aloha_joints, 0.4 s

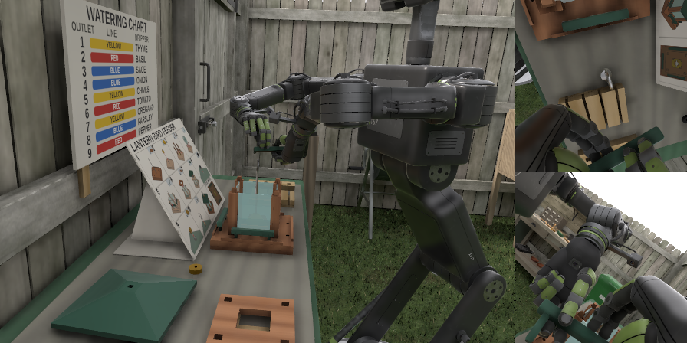R joints 83 73 -97 102 163 -63 -96, 379 -198 1033, -5 60 -80, -5 80 60, 9, tips 15 33 124, 24 58 125, 6 57 125, -10 43 56, -22 41 51. L joints 90 10 -99 116 64 -45 -146, 334 -197 1021, 12 -97 -20, 2 -20 98, 6, tips 15 -36 123, 24 -58 125, 7 -57 125, -10 -41 57, -22 -41 52. Torso joints 450. Base. Camera 722 936 1271, -27 -93 -26, -96 27 4
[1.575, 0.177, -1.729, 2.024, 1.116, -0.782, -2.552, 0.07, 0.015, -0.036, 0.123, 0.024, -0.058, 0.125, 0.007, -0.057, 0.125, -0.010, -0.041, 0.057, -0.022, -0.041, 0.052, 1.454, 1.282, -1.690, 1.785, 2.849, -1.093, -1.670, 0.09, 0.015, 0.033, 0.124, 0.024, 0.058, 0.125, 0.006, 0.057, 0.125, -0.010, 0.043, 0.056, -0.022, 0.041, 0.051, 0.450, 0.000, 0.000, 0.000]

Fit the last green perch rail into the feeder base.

[1.576, 0.177, -1.729, 2.023, 1.118, -0.783, -2.554, 0.00, 0.017, -0.047, 0.120, 0.022, -0.050, 0.122, 0.006, -0.052, 0.122, -0.011, -0.042, 0.056, -0.021, -0.041, 0.052, 1.454, 1.282, -1.691, 1.785, 2.847, -1.093, -1.668, 0.15, 0.015, 0.030, 0.124, 0.023, 0.061, 0.125, 0.006, 0.060, 0.125, -0.011, 0.043, 0.056, -0.021, 0.041, 0.052, 0.450, 0.000, 0.000, 0.000]
